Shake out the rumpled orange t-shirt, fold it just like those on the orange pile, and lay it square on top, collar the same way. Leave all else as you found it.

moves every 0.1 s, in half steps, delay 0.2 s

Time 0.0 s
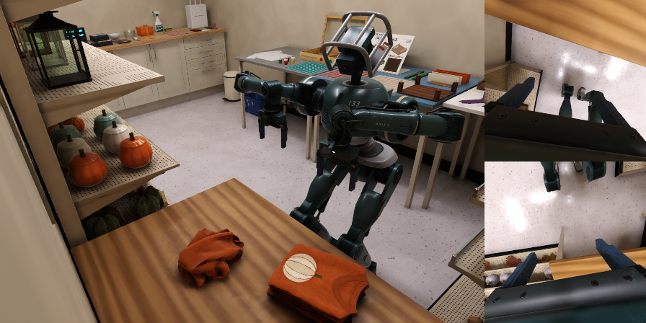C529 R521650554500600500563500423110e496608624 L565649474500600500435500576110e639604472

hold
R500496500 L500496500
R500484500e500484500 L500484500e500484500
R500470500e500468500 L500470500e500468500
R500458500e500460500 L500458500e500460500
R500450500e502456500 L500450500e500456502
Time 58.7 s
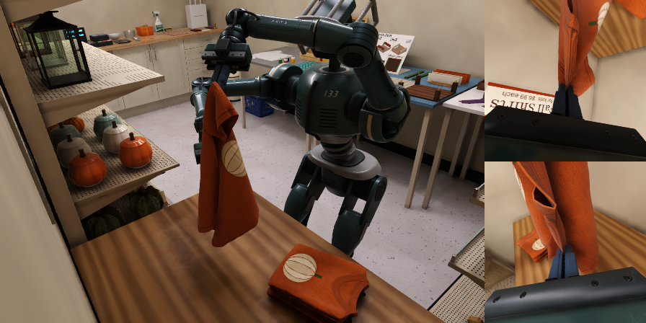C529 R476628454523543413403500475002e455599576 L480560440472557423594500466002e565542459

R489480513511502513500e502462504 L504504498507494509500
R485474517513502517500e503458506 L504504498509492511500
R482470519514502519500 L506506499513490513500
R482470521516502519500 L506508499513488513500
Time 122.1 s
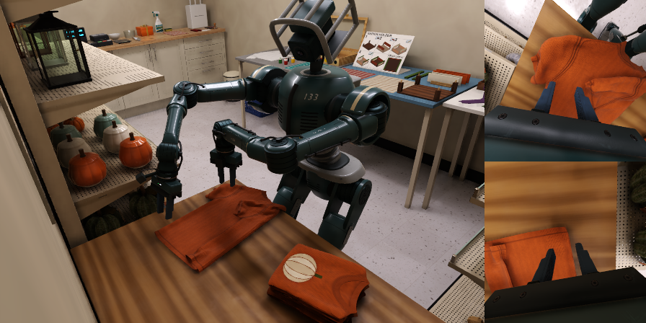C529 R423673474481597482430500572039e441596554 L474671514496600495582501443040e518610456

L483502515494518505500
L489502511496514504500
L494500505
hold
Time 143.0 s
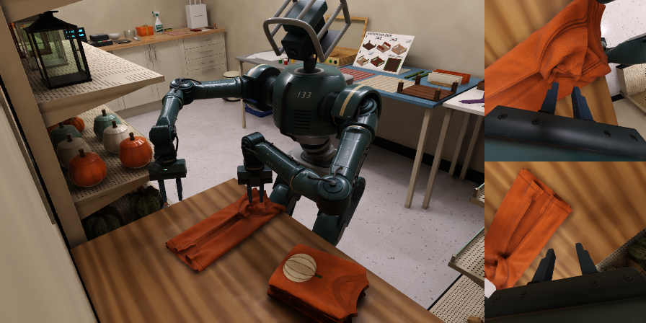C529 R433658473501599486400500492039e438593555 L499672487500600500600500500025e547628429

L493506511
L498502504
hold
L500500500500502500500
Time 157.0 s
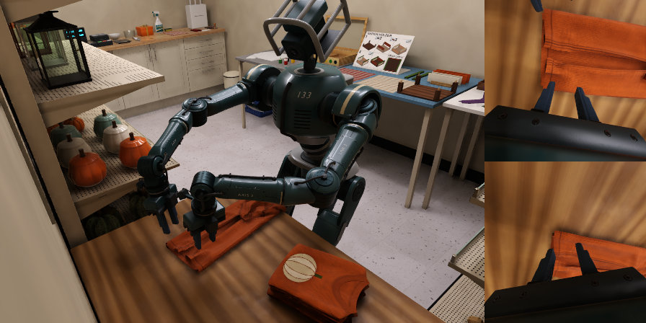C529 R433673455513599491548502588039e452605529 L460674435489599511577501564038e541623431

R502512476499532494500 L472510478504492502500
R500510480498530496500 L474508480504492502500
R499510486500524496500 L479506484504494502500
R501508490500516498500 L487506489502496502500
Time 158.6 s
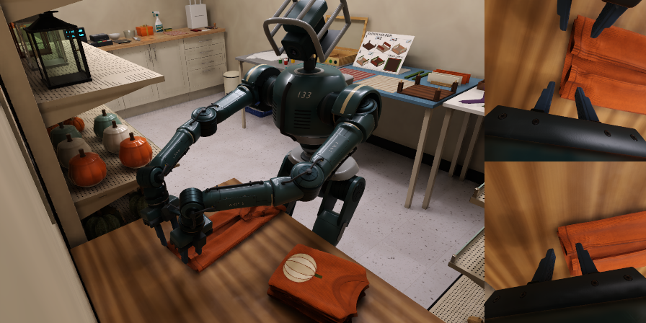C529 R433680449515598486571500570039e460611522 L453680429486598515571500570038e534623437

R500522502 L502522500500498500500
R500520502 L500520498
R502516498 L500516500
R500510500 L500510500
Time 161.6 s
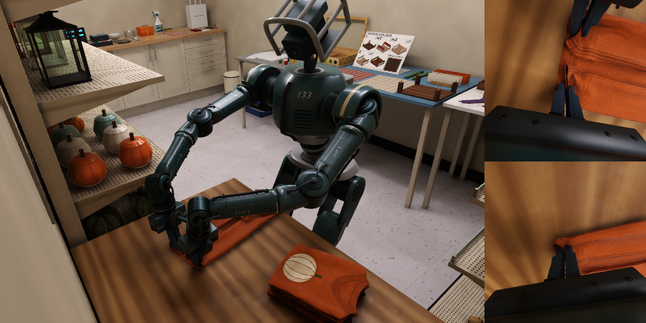C529 R436687452514598484572501570004e454613528 L456687432484598515571501570005e538629436

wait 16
R502508502 L504510500
R502500504502498498500 L504500500500500496500
R502490504 L506488500
R502474504502500498495 L506474500500500498495
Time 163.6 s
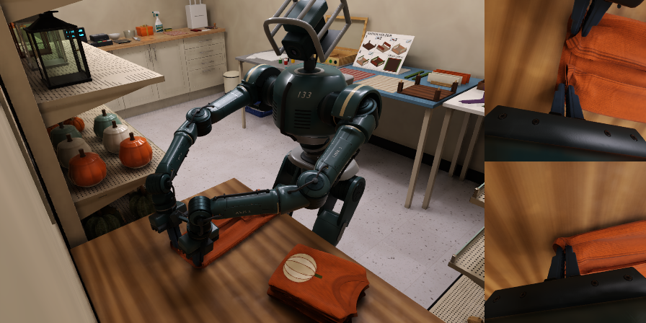C529 R437687452515598485571500570004e454613528 L456687433486598515571500570005e538628436

R506460504 L506460502
R507454509 L509452507
R511452513 L513452509
R515450515 L515452513
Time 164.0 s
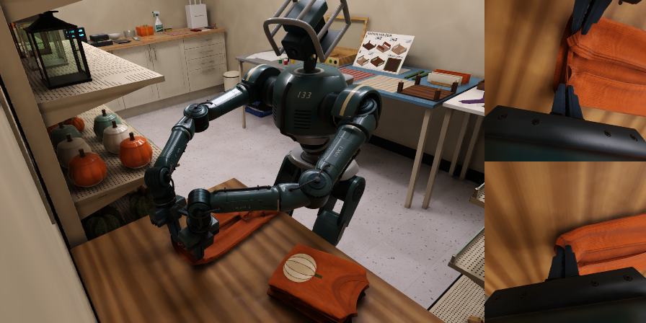C529 R438678454515598486571499570003e451608531 L458678434486598514571500570003e540626434

R519452518 L519452518
R522454522500498500500 L522452522
R526456524 L526456524
R530458529 L528458526
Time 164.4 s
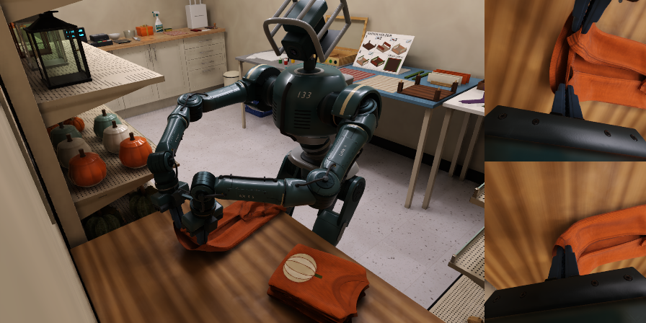C529 R442668457515598486571499570003e445600538 L462668437486598515571500570003e544624430

R532460531 L532460529
R533464533 L536464531
R535468533 L535470533e519492486
R533472533 L535474533
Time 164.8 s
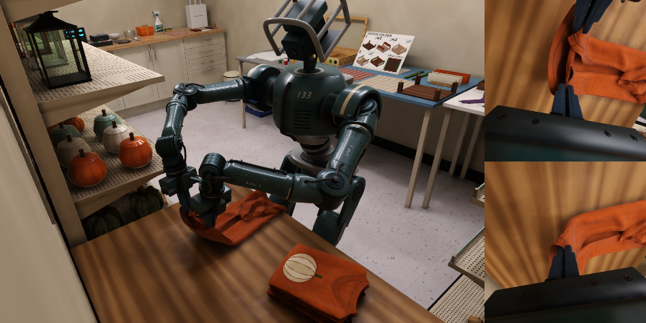C529 R449659464515598485571500571003e441593546 L468659444486598515571500571003e548623427

R531478533 L534478531
R530482531 L530484529
R528486526 L528486526
R522490522 L522490522
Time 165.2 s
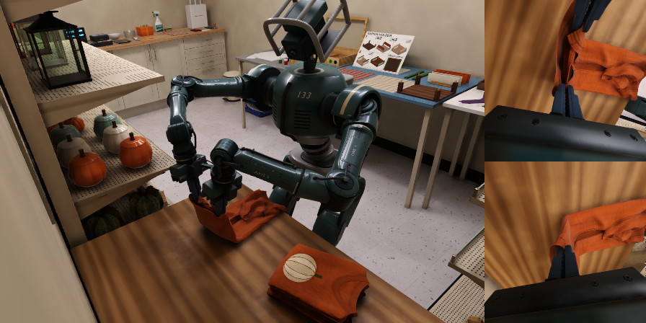C529 R457654472515598485571500570003e439589553 L477654452486598515571500571003e553622424

R517494515502500500500 L517494515
R507498509 L507496507
L502498502
hold
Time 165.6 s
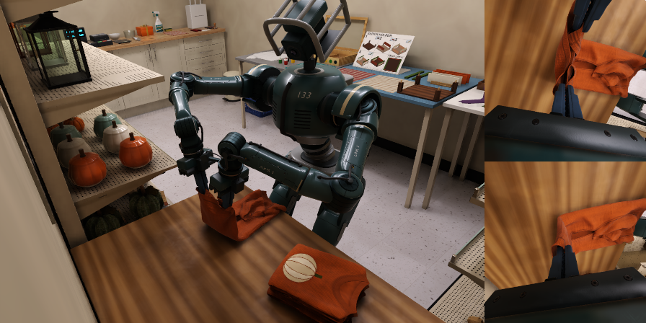C529 R460652475515598486571499571003e439587555 L480652454486598515571499570003e554622423

hold
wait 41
B497500500
B487500500
B472500500
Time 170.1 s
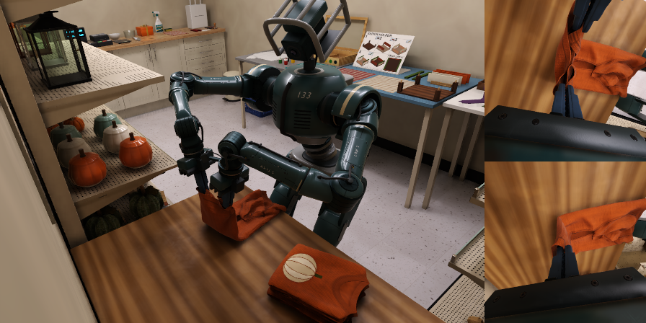C529 R460652475515598486571499571003e439587555 L479652454486598515571499570003e554622424

R504496502 B458500500
B449500500
B448500500
B452500499
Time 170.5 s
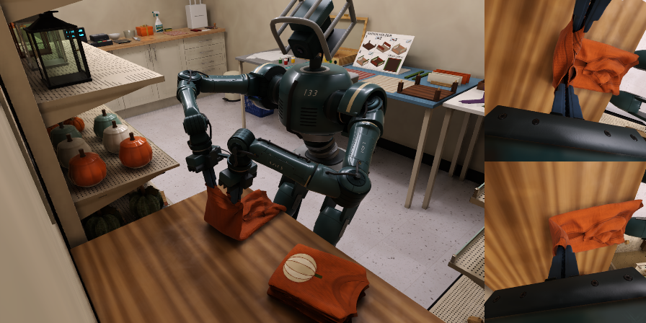C529 R470652483515598486571499571003e452587566 L490652463486598515571499570003e567622435

B462500499
B475500500
hold
hold
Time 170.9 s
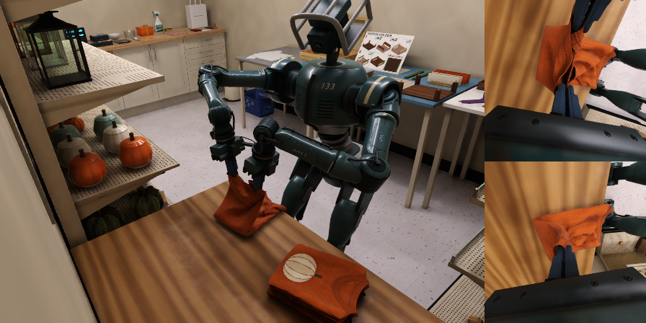C529 R487652497515598486571499570003e465587578 L506652477486598515571500570003e581622446

hold
hold
hold
hold
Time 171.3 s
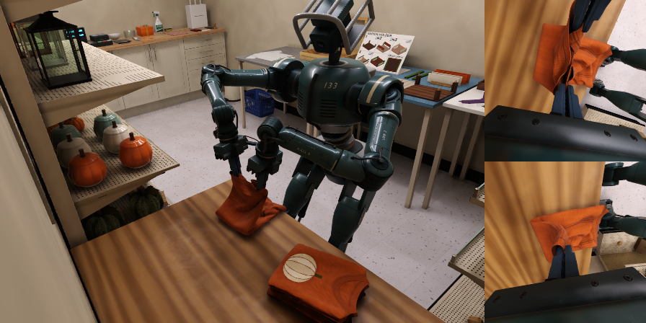C529 R486652497515598486571499570003e465587577 L506652477486598515571499570003e580622446

hold
hold
hold
hold
hold
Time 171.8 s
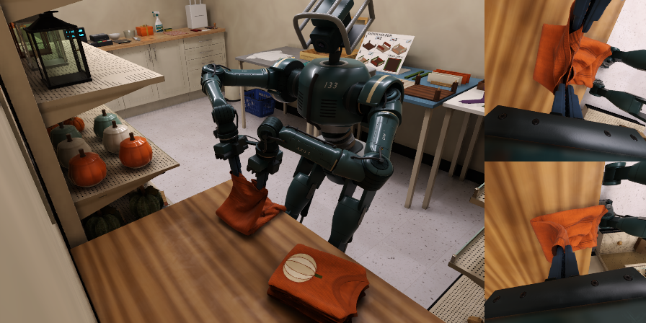C529 R486652497515598486571499570003e465587577 L506652477486598515571499570003e580622446

R504504504498500502500 L504504504498500502500
R507506509494500505500 L507506509496500506500
R509510515491500509500 L511510513491500509500
R513514517489500513500 L513514517489500513500
R514516519487500515500 L514518521487500515500
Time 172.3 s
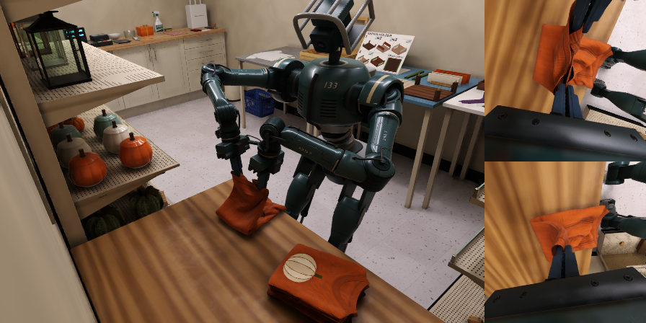C529 R488654499510598481571506570003e464586580 L508654479481598510571507570003e583623445

R516518521485500515500 L516518521487500515500
R516520521485500513500 L516518521487500515500
R516520521487500513500 L517520517485500513500
R515516517489500511500 L515518515489500511500
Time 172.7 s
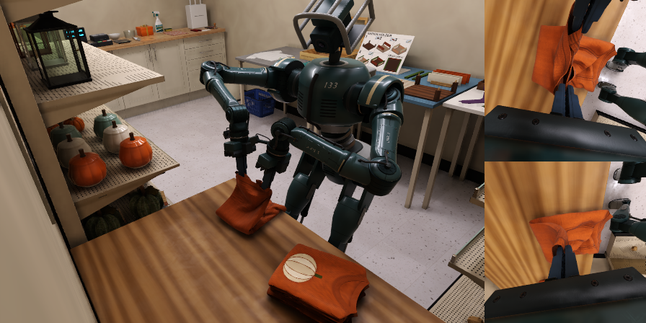C529 R491658503500596471570520569003e463585586 L511658483471596501570520569003e587627445

R517516511491498509500e493532509 L511514513491500509500
R515514509493498507500e484600523 L511514511493500507500
R509518513491502509500e489634531 L513520513491500507500e508506501
R507522517489502511500e501626532 L513524515489500509500e512514501
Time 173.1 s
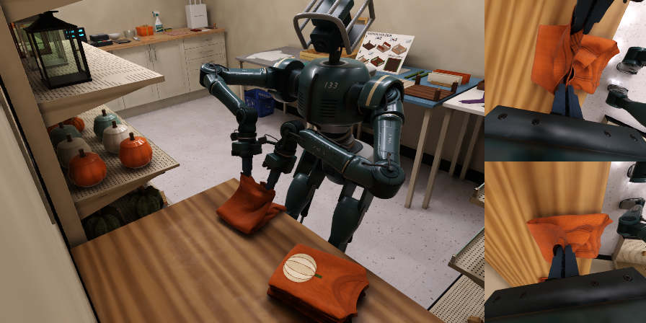C529 R495662506493593464567531567003e461596589 L514662486463593493568531567003e590629445

R513524517487500511500e512608527 L515524515489500513500
R515526515487500513500e516594525 L517526515489500513500
R515526515489502513500e520582520 L517526515487500511500
R513526515489502511500e520566522 L515526515489500511500
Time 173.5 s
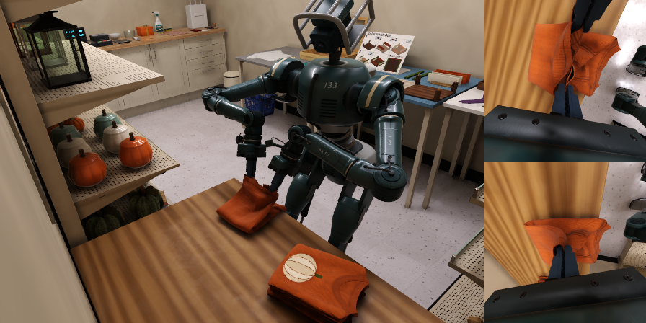C529 R498667510485588456564543564003e463620596 L517667490455588485564543563003e593633445

R513528513489500511500e520556524 L513526515489500511500
R513528511489500511500e520548522 L513528511489500509500
R513528511489500509500e524548522 L513528511491500509500
R511526511491500509500e524546524 L511526511491500509500
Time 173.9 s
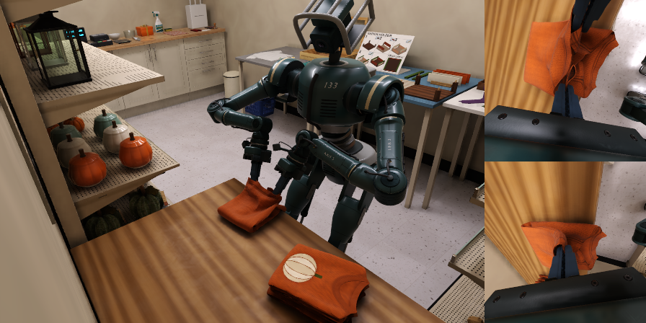C529 R501674513478583449560553559003e468633600 L520674493449583478561553559003e595637447

R507520509493500507500e520536520 L507520509493500507500
R505516506496500506500e517528515 L506516504496500506500
R504508502498500504500e509516509 L504510502
R502502500
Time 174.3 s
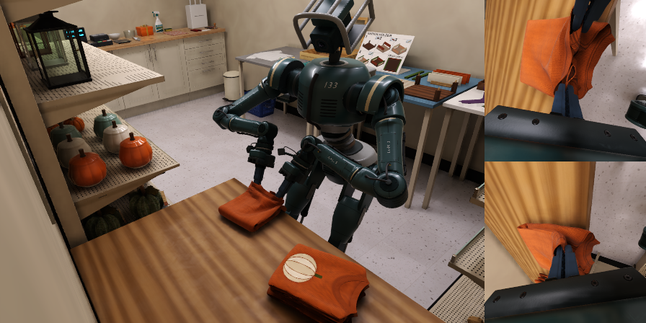C529 R502678515474579445558558557003e472642605 L522678495444579475558558557003e597641449

hold
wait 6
R498500500
R496500498 L498500498
R494500496 L494500496 B498500500
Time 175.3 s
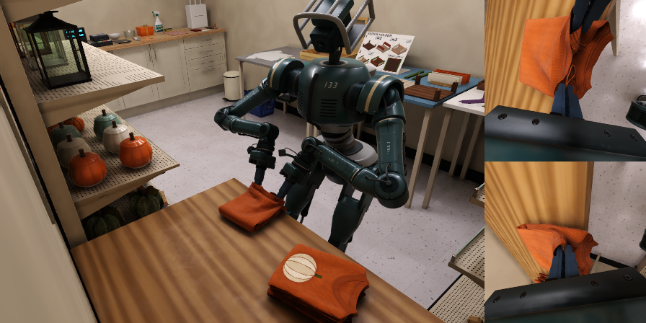C529 R502678515473579445557559557003e473642605 L522678495445579475558558557003e597641449

R493500493 L493500493 B495500500
R491498493 L491498491 B493500500
R489498491 L489498489 B492500500
R485500489 L487500489 B491500500
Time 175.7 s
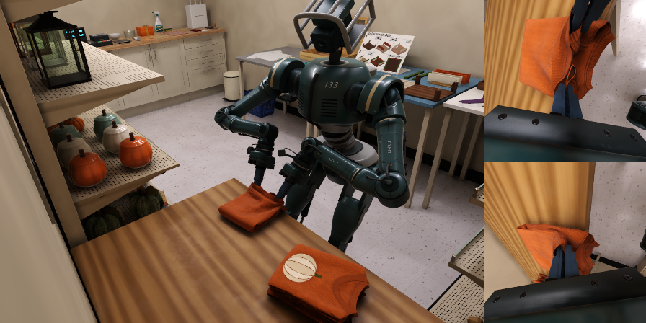C529 R502678515473579445558559557003e474642606 L522678495444579475558558557003e598640450

R485502487 L483500487 B490500500
R483500485 L481500484 B489500500
R479500482 L481500484 B488500500
R477500482 L479500482 B486500500
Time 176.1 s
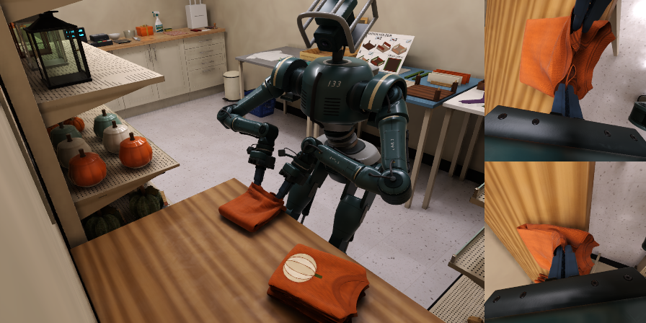C529 R502678514473579445558559557003e477641608 L521678494445579475558558557003e601639452

R477498482498500500500 L478498480 B485500500
R478498480e493490491 L476498480 B485500500
R476500480 L476500480 B484500500
R476500480 L476500480 B484500500
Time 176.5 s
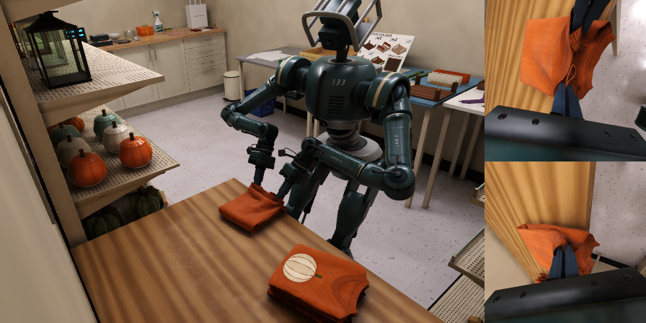C529 R502678514474579445558559557003e481640611 L521678494445579475558558557003e605638456

R476498480 L476500480 B484500500
R476500478 L474500480 B484500500
R476500480 L476500480 B484500500
R476500480 L478500480 B485500500
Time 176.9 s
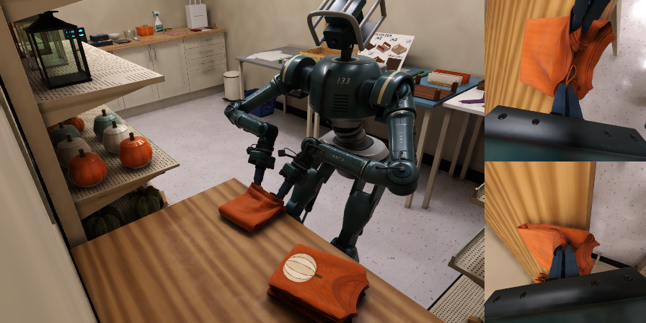C529 R502678514474579445558559557003e485639613 L521678494445579475558558557003e609637460

R476500480 L477500482 B486500500
R477500482 L477500482 B486500500
R479500482e495490490 L479498482 B486500500
R481498484 L481498484 B488500500
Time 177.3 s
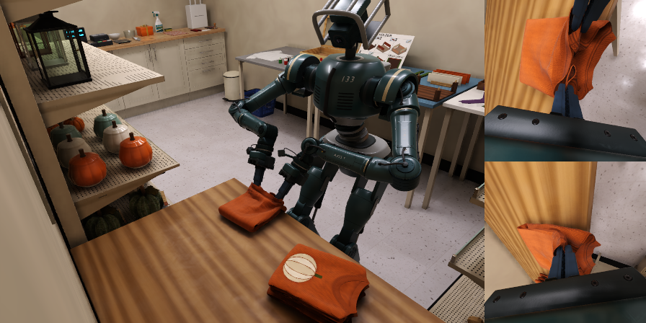C529 R501678514474579445558559557003e490638615 L521678494445580475558558557003e612636464

R483500487 L481500484 B489500500
R485500487 L483500487 B490500500
R487500489 L489500491 B492500500
R489500491 L491500491 B493500500
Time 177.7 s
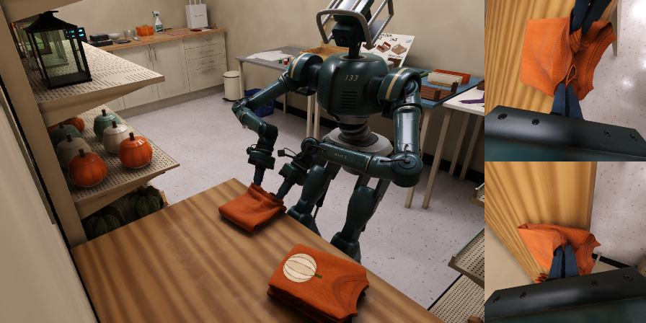C529 R502678514474579445558559557003e493637616 L521678494445579475558558557003e615635467

R493500493 L491500491 B494500500
R494500496 L494500496 B496500500
L496500498
hold
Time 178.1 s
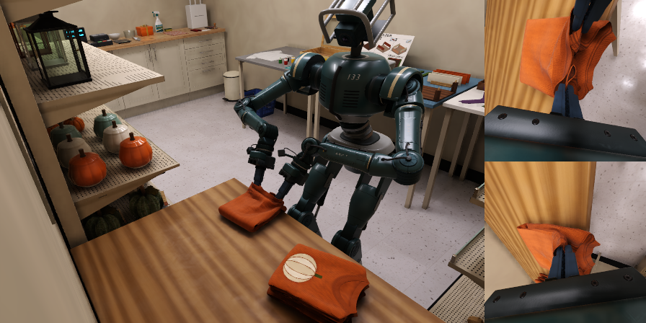C529 R502678514474579445558559557003e495636617 L521678494445579475558558557003e616635469

L500500500
R500498500
hold
hold
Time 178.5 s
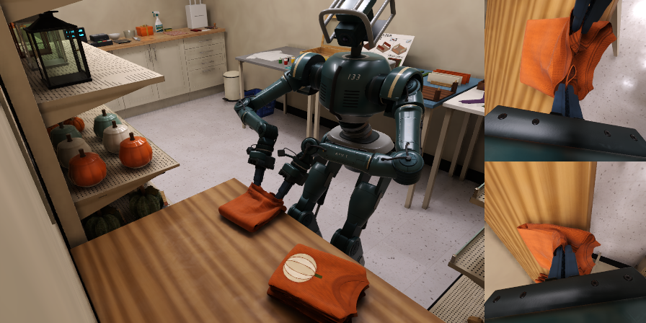C529 R502678514474579445558559557003e495636617 L521678494444579475558558557003e616635469

L500500500
hold
L500498500
Re498506500 Le498506498
R500498500e496510498 Le498510496
Re494512498 Le496512496
Re494514498 Le496514496
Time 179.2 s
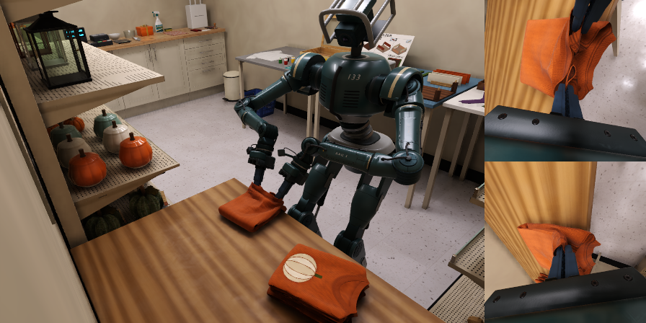C529 R502678514474579445558559557003e495638616 L521678494445579475558558557003e616636469

Re494518498 Le496516496
Re494518498 Le496518496
Re494518496 L500498500e494520496
Re492520495 Le494520496
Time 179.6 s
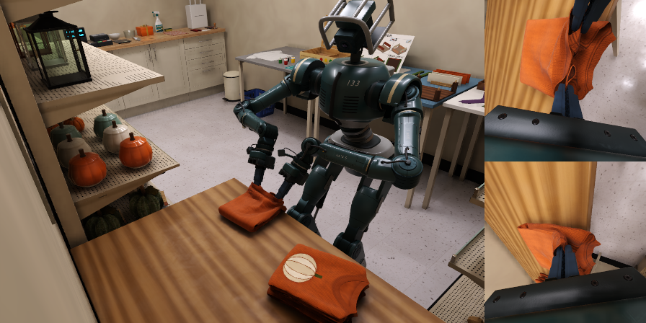C529 R501678514474579445558559557003e494641616 L521678494444579475558558557003e615640468

Re492522495 Le492520495
Re494524496 Le492522495
Re495522494 Le492522495
Re495522494 Le492522495
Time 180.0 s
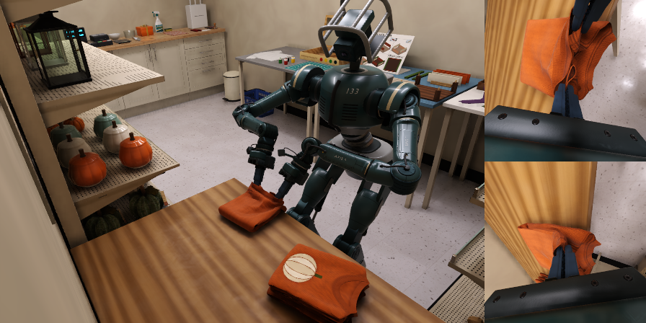C529 R501678514474579445558559557003e492646615 L521678494445579475558558557003e613644467

Re495522494 Le492522495
R500500500e495522494 Le492522495
Re495522494 Le492522495
Re495522494 Le492522497
